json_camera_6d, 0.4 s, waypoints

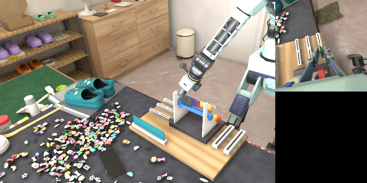R 212 35 1192, -24 57 78, 71 -45 55, 20. Base. Camera 771, -11 -83 -54
{"arm": {"position": [0.212, 0.035, 1.192], "rotation": [-0.665, -0.685, 0.298, 0.707, -0.447, 0.548], "gripper": 0.020}, "base": [0.000, 0.000, 0.000]}

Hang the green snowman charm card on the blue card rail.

{"arm": {"position": [0.212, 0.033, 1.191], "rotation": [-0.664, -0.685, 0.298, 0.707, -0.447, 0.549], "gripper": 0.000}, "base": [0.000, 0.000, 0.000]}
